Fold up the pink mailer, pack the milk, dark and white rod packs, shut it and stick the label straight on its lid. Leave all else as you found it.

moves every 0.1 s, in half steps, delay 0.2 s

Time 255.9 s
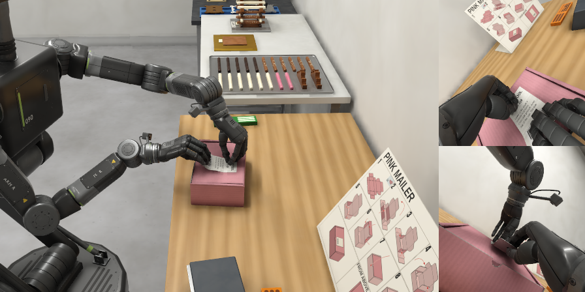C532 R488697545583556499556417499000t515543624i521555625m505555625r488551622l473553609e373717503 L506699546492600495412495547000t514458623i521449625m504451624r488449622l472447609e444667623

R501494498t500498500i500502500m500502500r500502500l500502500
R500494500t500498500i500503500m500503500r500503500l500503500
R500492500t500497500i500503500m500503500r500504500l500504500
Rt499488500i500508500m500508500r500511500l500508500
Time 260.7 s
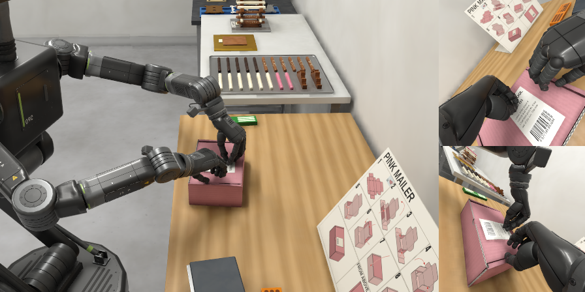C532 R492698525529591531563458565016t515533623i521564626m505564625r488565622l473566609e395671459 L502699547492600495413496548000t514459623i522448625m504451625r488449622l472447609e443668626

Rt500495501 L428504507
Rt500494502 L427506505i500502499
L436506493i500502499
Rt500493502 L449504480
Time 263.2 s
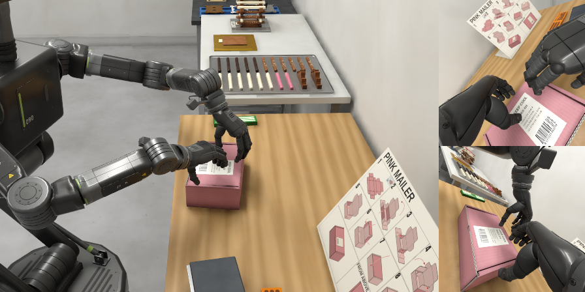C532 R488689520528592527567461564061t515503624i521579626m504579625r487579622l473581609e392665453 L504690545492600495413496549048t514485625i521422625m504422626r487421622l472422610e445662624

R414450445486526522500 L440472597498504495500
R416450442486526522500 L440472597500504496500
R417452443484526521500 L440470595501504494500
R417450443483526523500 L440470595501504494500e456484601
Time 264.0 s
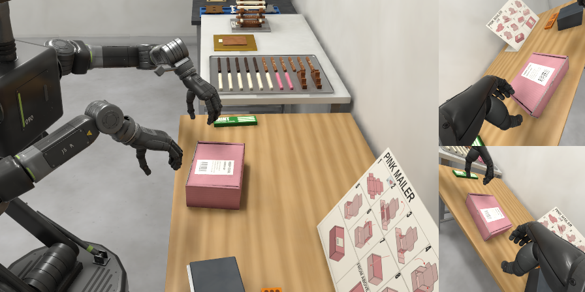C532 R459672500509599504590490543050t515514624i521579626m504579625r487579622l473582609e376646437 L481679582502600495415505553050t515486625i521420625m504421626r487420622l472418609e429661665

L442470596501504494500
L440468597501504494500
R497498501 L451476576500504496500
L471486541
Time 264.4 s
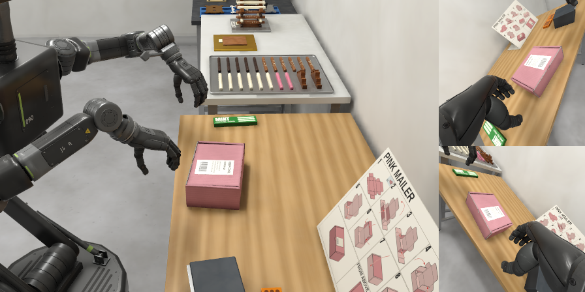C532 R459672499508600504590491543050t515514624i521579626m504579625r487579622l473582609e376646437 L469673603507600495417509555050t515486625i521420625m504421626r487420622l472418609e412654682

hold
hold
hold
hold
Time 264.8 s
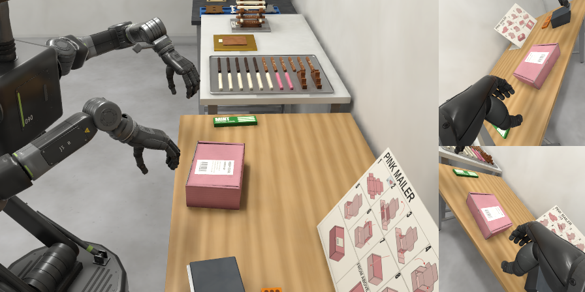C532 R459672500508600504590491543050t515514624i521579626m504579625r487579622l473582609e376646437 L467672606507600495418509556050t515486625i521420625m504421626r487420622l472418609e406651687

hold
hold
R496496500
hold
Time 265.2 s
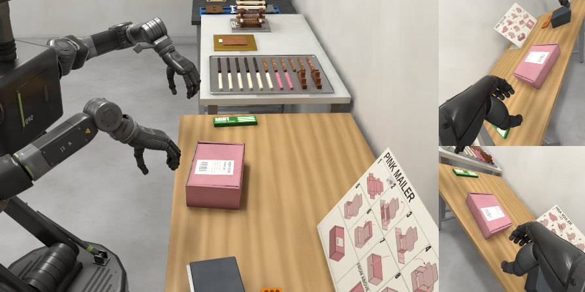C532 R459672500508600504590491543050t515514624i521579626m504579625r487579622l473582609e376646437 L467672606507600495418509556050t515486625i521420625m504421626r487420622l472418609e406651687

hold
R498498499
hold
hold
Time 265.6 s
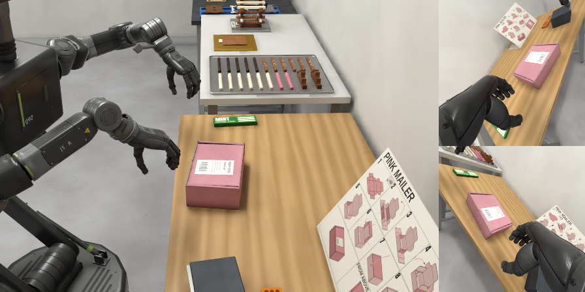C532 R459672500508600504590491543050t515514624i521579626m504579625r487579622l473582609e376646437 L467672606507600495418509556050t515486625i521420625m504421626r487420622l472418609e406651687

hold
hold
hold
hold
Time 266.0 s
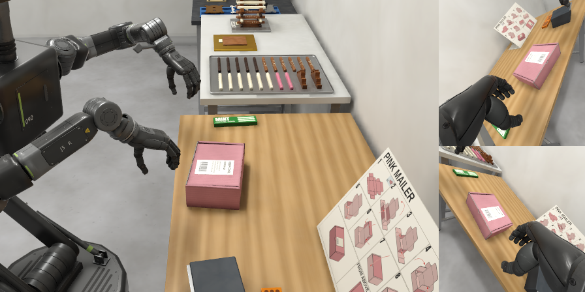C532 R459672500508600504590491543050t515514624i521579626m504579625r487579622l473582609e376646437 L467672606507600495418509556050t515486625i521420625m504421626r487420622l472418609e406651687

done
